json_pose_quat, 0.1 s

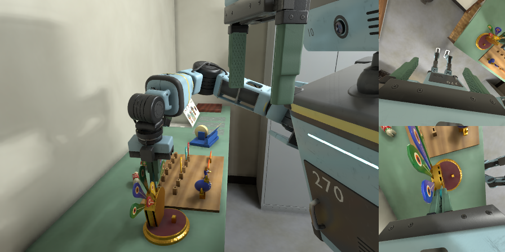R 476 -275 186, -6 -15 -99, -93 36 0, 3. L 366 94 485, 0 0 -100, 0 -100 0, 110. Base. Camera 503 379 525, -18 -94 -28, -98 20 -1
{"right": {"position": [0.476, -0.275, 0.186], "rotation": [0.068, 0.563, -0.823, 0.047], "gripper": 0.003}, "left": {"position": [0.366, 0.094, 0.485], "rotation": [0.001, 1.000, 0.001, 0.000], "gripper": 0.110}, "base": [0.000, 0.000, 0.000]}

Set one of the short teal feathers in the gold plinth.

{"right": {"gripper": 0.000}, "left": {"position": [0.365, 0.094, 0.486]}}
